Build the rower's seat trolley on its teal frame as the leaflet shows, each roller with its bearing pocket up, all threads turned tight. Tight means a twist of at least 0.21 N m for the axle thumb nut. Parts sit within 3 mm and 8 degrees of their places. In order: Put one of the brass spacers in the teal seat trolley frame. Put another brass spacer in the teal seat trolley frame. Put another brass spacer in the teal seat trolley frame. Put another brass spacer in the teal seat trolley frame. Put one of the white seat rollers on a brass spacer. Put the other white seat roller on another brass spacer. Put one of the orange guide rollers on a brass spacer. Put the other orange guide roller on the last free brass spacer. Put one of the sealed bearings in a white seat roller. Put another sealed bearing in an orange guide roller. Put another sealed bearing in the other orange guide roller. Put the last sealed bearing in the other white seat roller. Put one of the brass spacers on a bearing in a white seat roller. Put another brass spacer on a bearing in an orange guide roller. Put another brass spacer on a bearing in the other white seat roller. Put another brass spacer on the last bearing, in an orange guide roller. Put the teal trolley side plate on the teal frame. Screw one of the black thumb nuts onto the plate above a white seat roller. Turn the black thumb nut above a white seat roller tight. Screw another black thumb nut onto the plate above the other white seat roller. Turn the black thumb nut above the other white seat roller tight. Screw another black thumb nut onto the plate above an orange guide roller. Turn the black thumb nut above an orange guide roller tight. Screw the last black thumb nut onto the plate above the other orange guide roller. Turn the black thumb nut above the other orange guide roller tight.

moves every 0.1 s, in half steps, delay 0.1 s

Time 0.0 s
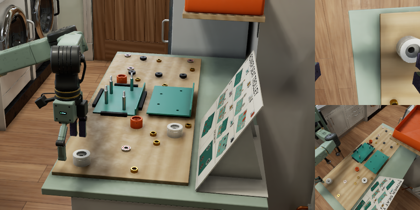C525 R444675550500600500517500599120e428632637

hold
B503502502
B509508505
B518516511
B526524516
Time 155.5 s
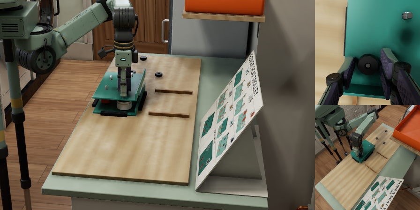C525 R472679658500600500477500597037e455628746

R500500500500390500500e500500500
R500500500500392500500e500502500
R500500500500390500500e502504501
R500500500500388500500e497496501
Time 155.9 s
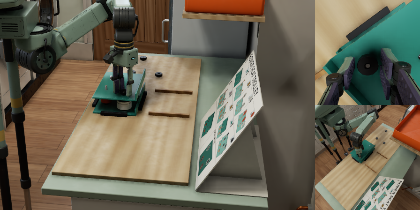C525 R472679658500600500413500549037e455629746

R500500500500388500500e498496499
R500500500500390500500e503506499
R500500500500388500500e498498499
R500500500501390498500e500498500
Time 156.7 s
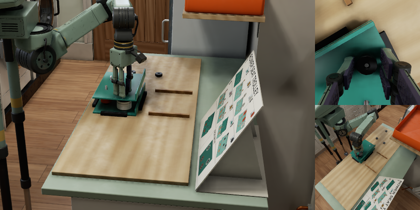C525 R472679658500600500459500409037e455628746

R500500500500388500500e498498499
R500500500500388500500e500498500
R500500500500390500500e497494501
R500500500500398500500e500500500
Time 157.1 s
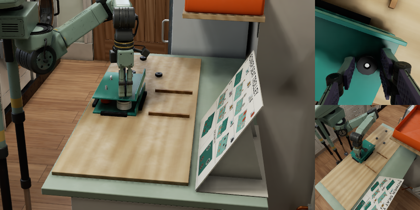C525 R472678658500600500541500409037e455628746

R500500500500436500500
R498500499500476500500
hold
hold
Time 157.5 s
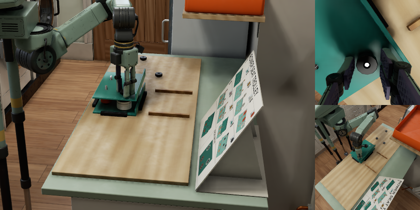C525 R472678658500600500573500432037e454627746

R502500501500546500482
R500500500500588500500e529552497
R500500500500604500500
R500502500500606500500e514526496
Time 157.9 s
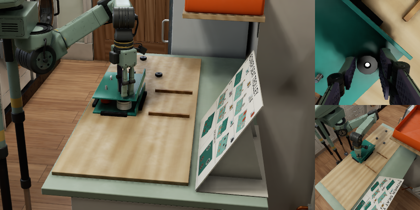C525 R472678658500600500538500408029e459636746

R503502499500604500500e504506497
R501502498500602500500e501500498
R501502498500604500500e505508498
R501502498500604500500e503504499
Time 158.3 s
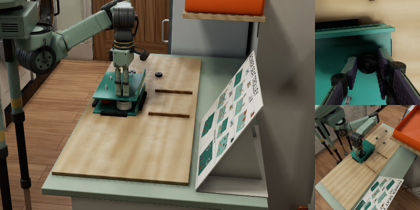C525 R472678659500600500462500407027e460637745

R501502498500604500500e497494501
R501502498500602500500e500500500
R501502498499604502500e498496499
R499502497499604502500e500500500
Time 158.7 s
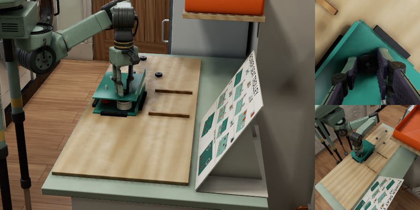C525 R472678659500600500408500462027e459637746

R499502497499604502500e500500500
R499502497499606502500e498494499
R499502497499606502500e503504499
R499502497499604502500e504506497
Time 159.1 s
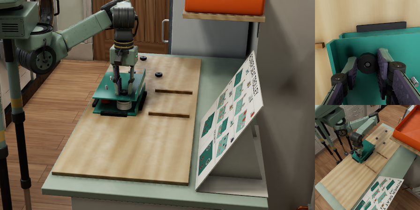C525 R472679659500600500408500539027e459637746

R499502497499602502500e504506497
R499502497499602502500e498496499
R498502499500586500500e501500498
R498502499500570500500e505506496
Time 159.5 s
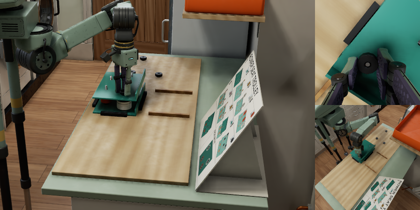C525 R472679658500600500459500591027e460637746

R498502499500562500500e498494499
R498502499502560501500
R498502499502558501500e505508498
R498502499500558500500e496492500
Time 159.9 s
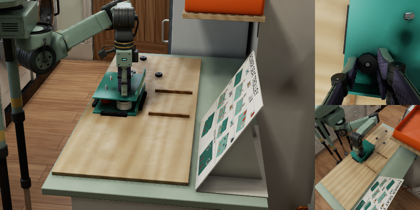C525 R472679658500600500505500600027e460638745

R498502499500558500500e496492498
R498502499502560501500e505508498
R498502499502560501500e498492499
R497502501500560500500
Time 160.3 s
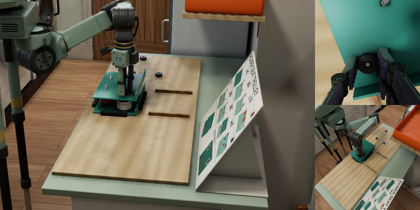C525 R472679658500600500548500588027e460637745

R497502501500560500500e505512498
R497502501502560501500
R497502501502558501500
R499502502500556500500e499498497
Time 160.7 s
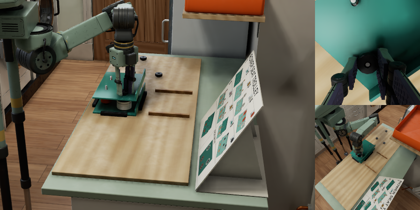C525 R472679658500600500581500559027e462641745

R500500500500484500500e496492503
hold
hold
R500500500500498500500
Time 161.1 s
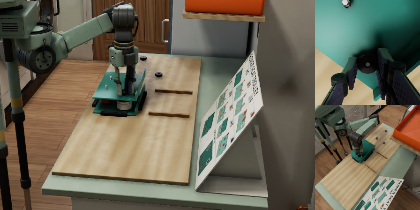C525 R472679658500600500581500559027e461640745

hold
R500500500500502500500
R499500502500512500500
R499500502500524500500
R500500500500530500500
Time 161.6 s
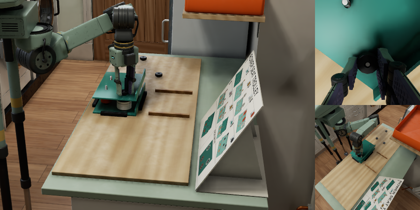C525 R472679658500600500584500555027e462641745

R500500500500526500500e497494501
R500500500500516500500
hold
hold
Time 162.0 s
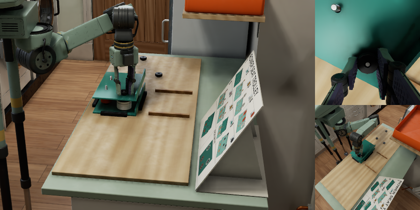C525 R472679658500600500591500542027e461641745

R500500500500500500511
R501496503
R502476505500498500500
R503458511500490500513
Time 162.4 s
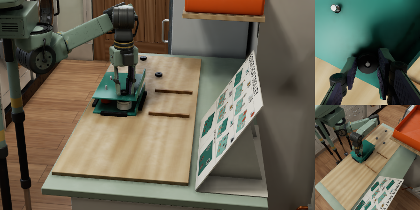C525 R472678658500600500590500543037e461640745

R507462522500468500500
R512474533500448500500
R515488540500436500500e459470530
R516494542500432500500e455472533
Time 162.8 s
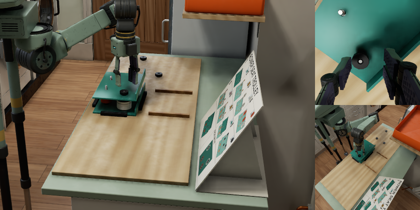C525 R474670664500600500575500566046e455634750

R515498544500434500500e456476531
R515500544500434500500
R515500544500432500500
R515500544500434500500
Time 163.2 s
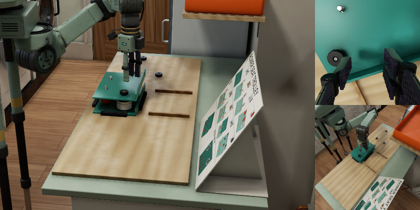C525 R478670673500600500533500595046e445629756

R515500544500434500500
R517500545500432500500e455474517
R517500545502432501500e459476514
R515500544500434500500e477506517
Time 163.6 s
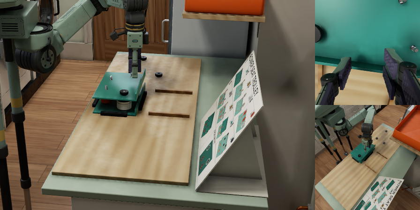C525 R481670683500600500482500598046e436625761

R516500542501436498500e481512519
R516500542500434500500e470494514
R515500544500434500500e468486510
R515500544500434500500e481508515
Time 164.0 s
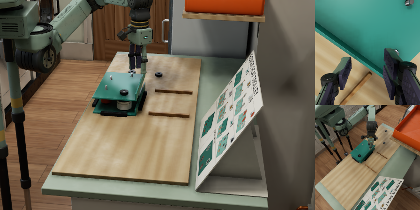C525 R485670693500600500437500577046e430625764

R515500544500434500500e484510514
R516500542501434498500
R515498544503434499500
R515498544502432501500e485506510
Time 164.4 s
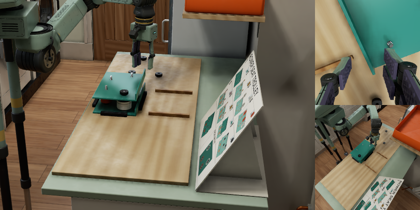C525 R488670702500600500407500537046e425624766

R515500544500434500500e489514512
R516502542500434500500
R515502544501432498500
R515504544501434498500e488510510
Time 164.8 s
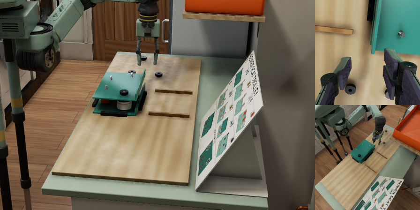C525 R492670712500600500401500487046e422624768

R515510544500434500500e494518511
R515514540500434500500
R513516539501434498500
R513518539501434498500e494518511
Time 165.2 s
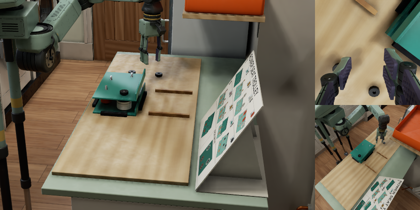C525 R495672721500600500420500440046e419625769

R515524540500432500500e499522511
R514526537500434500500e493506505
R512522538502434501500
R513522539500432500500e494510506
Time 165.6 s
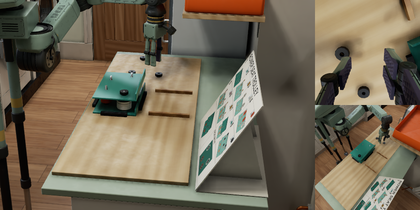C525 R498678730500600500459500409046e418628771

R513524539501434498500e501526512
R513526536501436498500e498518508
R511526531500444500500e496506503
R508530524500452500500
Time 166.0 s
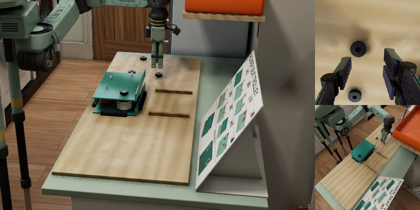C525 R501683738500600500508500400046e418631772

R505524512501474498500
R502516505
R500506500500500500500
R500502500
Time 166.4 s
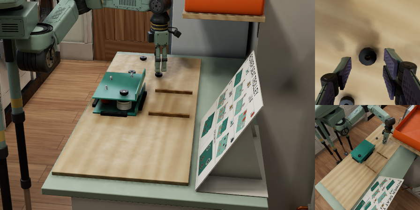C525 R502687740500600500524500403046e418632773

hold
hold
R498514499
R499528497
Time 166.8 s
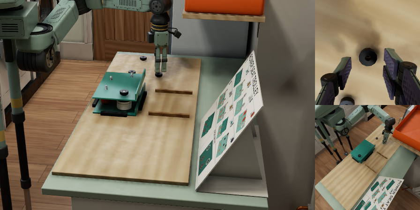C525 R502689740500600500524500403046e418633773

R501528498
R502522501500500500473
R500514500
hold
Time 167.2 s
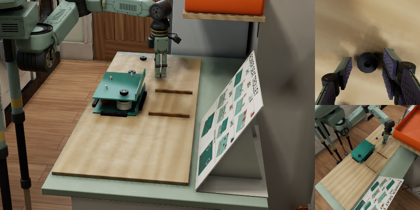C525 R502694740500600500524500403038e418635774

R500502500
hold
hold
R497472494500496500500
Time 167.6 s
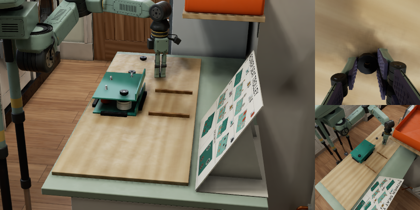C525 R502694740500600500524500403027e418635774

R491446484500490500500
R477432463500470500500e493472492
R464432440500452500500e492478494
R457434427500442500500e497480494
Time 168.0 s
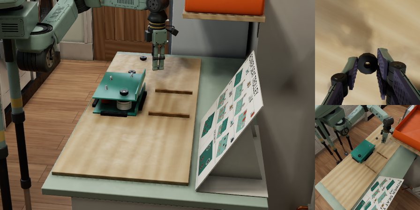C525 R497681732501600500544500410027e416629772

R454442424499442502500e500478491
R450454419499442502500e506482489
R446466413499440502500e507482488
R445480408499440502500e513486489
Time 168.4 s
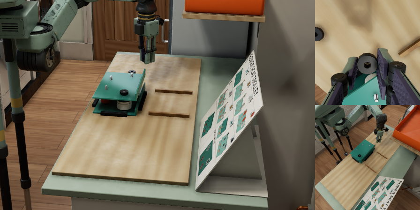C525 R486670715501600501578500438027e416625770

R447494408499444502500e519490490
R455508422499452502500e528506494
R466514441497462501500e524510497
R481516467497480501500e512506499
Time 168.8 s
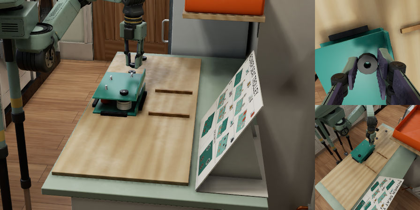C525 R477671699501600501595500469027e421624768

R492514489e504504500
R499508497
hold
hold
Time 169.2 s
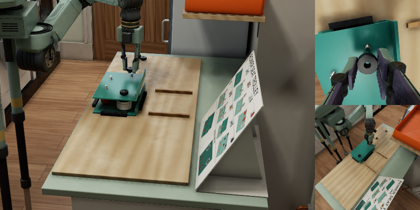C525 R476672697500600500596500472027e422625768

hold
R503506511
R505510521500498500500
R504514518
R503518511
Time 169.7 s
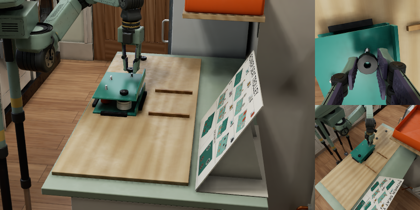C525 R476674700500600500596500473027e420626770

R503518504
R500514500
R500508500
hold
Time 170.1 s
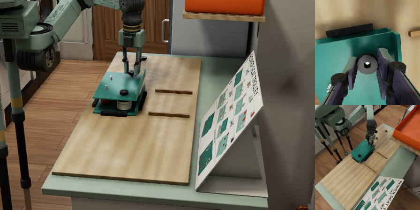C525 R477677700500600500596500473027e420627770

hold
R500502500500544500504
R500502500500586500500
R500502500500602500500
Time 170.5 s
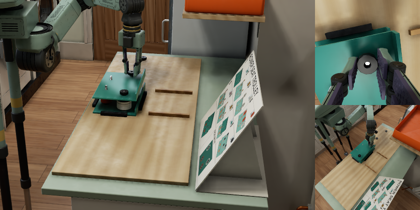C525 R477677700500600500588500453027e423632771

R500502500500604500500e515532506
R500502500500604500500e508516502
R500502500500604500500e502504501
R500502500500604500500e498498499
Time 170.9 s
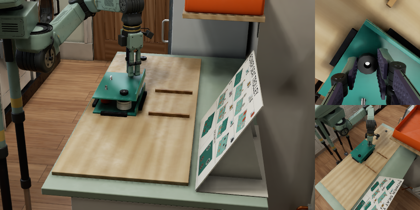C525 R477677701500600500530500405027e425636772

R500502500500602500500e500502500
R500502500500602500500e498498499
R500502500500602500500e500500500
R500502500500604500500e500500500
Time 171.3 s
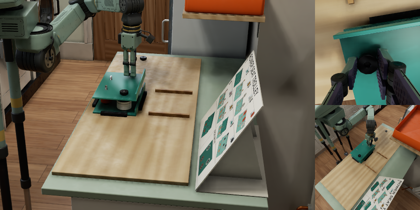C525 R477677701500600500455500411027e424636772

R500502500500604500500e498496499
R500502500500604500500e503504499
R500502500502602501500e501498498
R500502500502604501500e508506497
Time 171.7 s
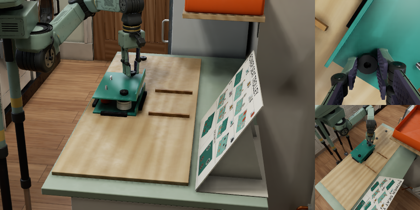C525 R477678701500600500406500467027e424636772

R500502500500602500500e503502499
R500502500500604500500e499502502
R500502500500602500500e500500500
R500502500500604500500e498498499
